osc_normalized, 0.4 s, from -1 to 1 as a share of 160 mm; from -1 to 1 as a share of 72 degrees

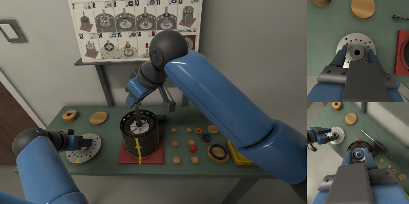R 471 195 1029, 39 41 -82, 72 -69 0, 39. L 468 445 828, 57 -7 -82, -12 -99 0, 66. Base. Camera 105 140 1314, 77 -1 -64, -5 -100 -5

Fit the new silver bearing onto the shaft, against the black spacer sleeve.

[0.002, 0.001, -0.176, 0.000, 0.000, 0.000, 0.38, 0.000, 0.000, 0.000, 0.000, 0.000, 0.000, -0.40, 0.000, 0.000, 0.000]
